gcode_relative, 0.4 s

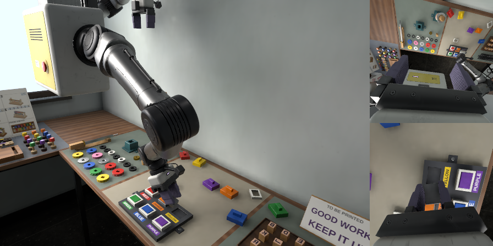R 145 -427 62, 14 -47 -87, -96 -29 0, 31. L 340 0 638, 0 0 -100, 0 -100 0, 94. Base. Camera -303 -949 583, 65 68 -34, 73 -69 2

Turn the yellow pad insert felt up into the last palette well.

T1 G91 G1 X6.9 Y-1.5 Z16.6 A3.8 B1.6 C0.6 S25.0
